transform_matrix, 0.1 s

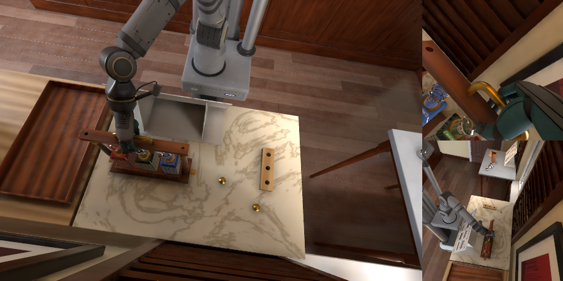R 515 -158 265, -1 -1 -100, 100 4 -1, 26, tips 14 20 104, 20 59 105, 5 59 105. Base. Camera 705 44 802, -39 2 -92, -13 99 8
matrix: -0.036 0.999 -0.009 0.515 0.999 0.036 -0.008 -0.158 -0.008 -0.009 -1.000 0.265; gripper: 0.026; thumb: 0.014 0.020 0.104; index: 0.020 0.059 0.105; middle: 0.005 0.059 0.105
base: 0.000 0.000 0.000

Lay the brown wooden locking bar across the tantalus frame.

matrix: -0.036 0.999 -0.011 0.515 0.999 0.036 -0.008 -0.159 -0.008 -0.012 -1.000 0.259; gripper: 0.011; thumb: 0.016 0.043 0.096; index: 0.018 0.046 0.101; middle: 0.005 0.048 0.101
